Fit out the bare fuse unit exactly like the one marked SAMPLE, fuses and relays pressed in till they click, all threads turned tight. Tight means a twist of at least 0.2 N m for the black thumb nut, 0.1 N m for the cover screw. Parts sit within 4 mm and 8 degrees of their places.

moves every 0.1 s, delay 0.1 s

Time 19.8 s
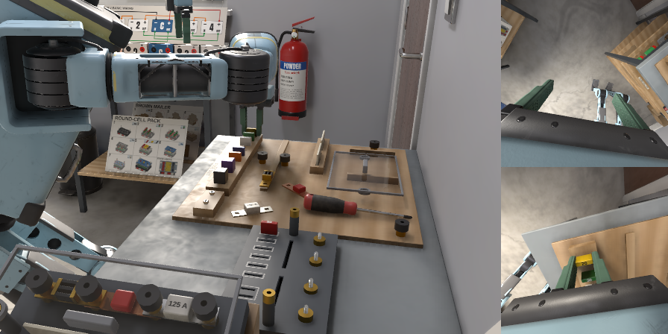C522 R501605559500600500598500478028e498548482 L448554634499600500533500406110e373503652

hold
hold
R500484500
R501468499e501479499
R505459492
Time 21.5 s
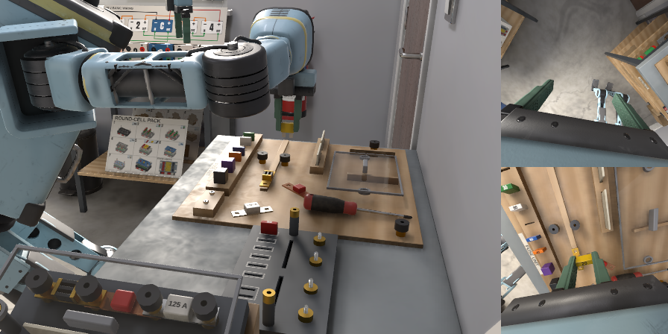C522 R521584503500600501598500478028e496539433 L448554634499600500533500406110e373503652

R502498444
R500498444
R498498445
R496498445
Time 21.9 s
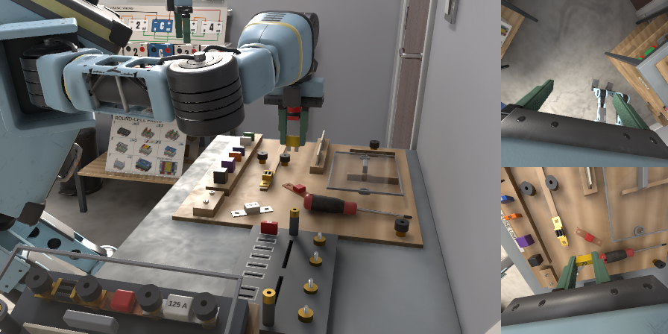C522 R522583479500600501598500478028e487540414 L448554634499600500533500406110e373503652

R494498445
R490499445
R486499446
R481499448
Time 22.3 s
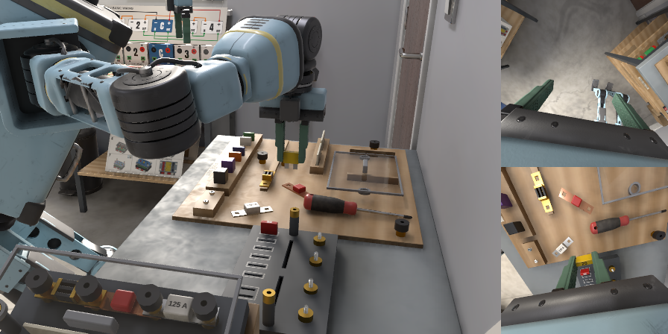C522 R519582455500600501598500478028e473541398 L448554634499600500533500406110e373503652

R478501450500500501500
R478510454
R480521460
R488533475
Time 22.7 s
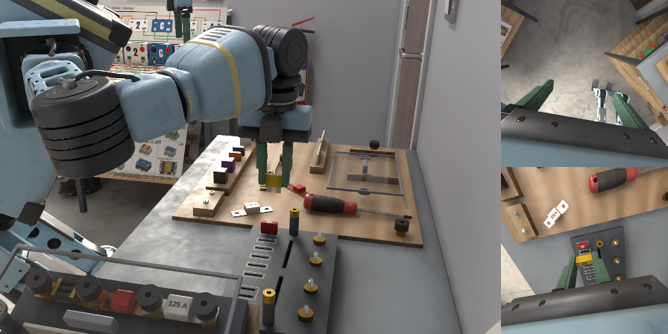C522 R510585434499600501598501478028e454542385 L448554634499600500533500406110e373503652

R497538491
R500533499
R500523501
R500512501
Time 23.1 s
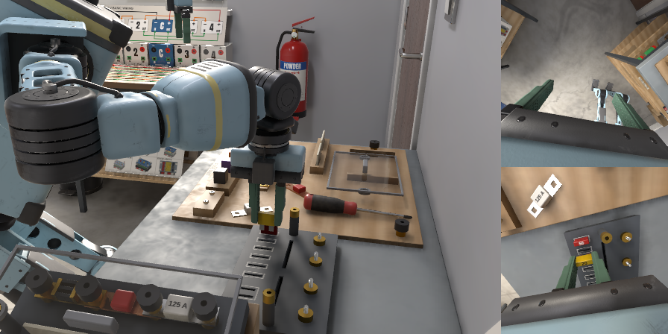C522 R508599429499600501598501478028e447543382 L448554635499600500533500406110e373503652

hold
hold
R500500500
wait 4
R500501500
R500503499
